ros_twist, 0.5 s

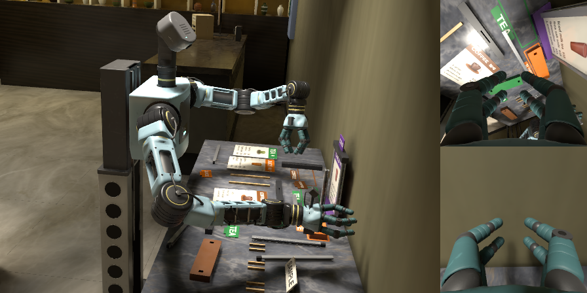R 649 -325 161, 100 -2 -3, -2 -100 1, 33, tips 18 -25 130, 19 25 131, -19 25 131, -19 -25 131. L 510 93 215, 2 -26 -96, 85 -50 15, 22, tips 19 19 131, 19 -19 131, -19 -19 131, -19 19 131. Base. Camera 365 -1509 782, -7 94 -34, 99 10 5

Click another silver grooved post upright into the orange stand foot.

right_twist: {linear: {x: 0.000, y: 0.000, z: 0.000}, angular: {x: 0.00, y: 0.00, z: 0.00}}
right_gripper: {position: 0.033}
right_thumb: {thumb_x: 0.000, thumb_y: 0.000, thumb_z: 0.000}
right_index: {index_x: 0.000, index_y: 0.000, index_z: 0.000}
right_middle: {middle_x: 0.000, middle_y: 0.000, middle_z: 0.000}
right_ring: {ring_x: 0.000, ring_y: 0.000, ring_z: 0.000}
left_twist: {linear: {x: 0.034, y: -0.020, z: -0.158}, angular: {x: 0.34, y: 0.15, z: 0.75}}
left_gripper: {position: 0.022}
left_thumb: {thumb_x: 0.000, thumb_y: 0.000, thumb_z: 0.000}
left_index: {index_x: 0.000, index_y: 0.000, index_z: 0.000}
left_middle: {middle_x: 0.000, middle_y: 0.000, middle_z: 0.000}
left_ring: {ring_x: 0.000, ring_y: 0.000, ring_z: 0.000}
cmd_vel: {linear: {x: 0.000, y: 0.000}, angular: {z: 0.000}}
